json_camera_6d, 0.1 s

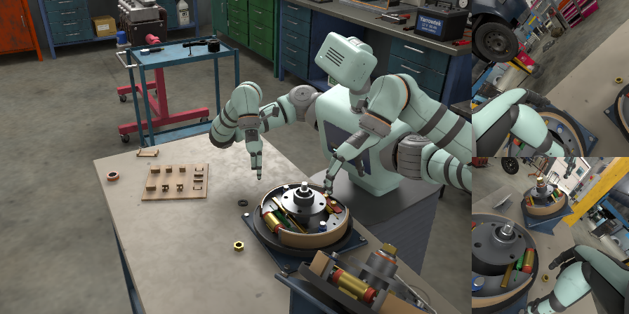R 63 34 1186, 14 86 50, -3 51 -86, 40, tips 13 2 105, 13 73 105, 6 36 62. L 231 49 910, 3 86 51, 84 -29 45, 81, tips 13 10 103, 18 -89 104, 3 -90 105. Base. Camera 814, -3 -86 -51
{"right": {"position": [0.063, 0.034, 1.186], "rotation": [0.990, -0.100, -0.099, -0.034, 0.506, -0.862], "gripper": 0.040, "thumb": [0.013, 0.002, 0.105], "index": [0.013, 0.073, 0.105], "middle": [0.006, 0.036, 0.062]}, "left": {"position": [0.231, 0.049, 0.910], "rotation": [-0.535, -0.416, 0.736, 0.845, -0.295, 0.447], "gripper": 0.081, "thumb": [0.013, 0.010, 0.103], "index": [0.018, -0.089, 0.104], "middle": [0.003, -0.090, 0.105]}, "base": [0.000, 0.000, 0.000]}

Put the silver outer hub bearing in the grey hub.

{"right": {"position": [0.024, 0.027, 1.204], "rotation": [0.969, -0.042, -0.244, -0.190, 0.502, -0.844], "gripper": 0.038, "thumb": [0.013, 0.003, 0.105], "index": [0.013, 0.071, 0.105], "middle": [0.006, 0.036, 0.062]}, "left": {"position": [0.231, 0.049, 0.910], "rotation": [-0.535, -0.416, 0.736, 0.845, -0.295, 0.447], "gripper": 0.081, "thumb": [0.013, 0.010, 0.103], "index": [0.018, -0.089, 0.104], "middle": [0.003, -0.090, 0.105]}, "base": [0.000, 0.000, 0.000]}
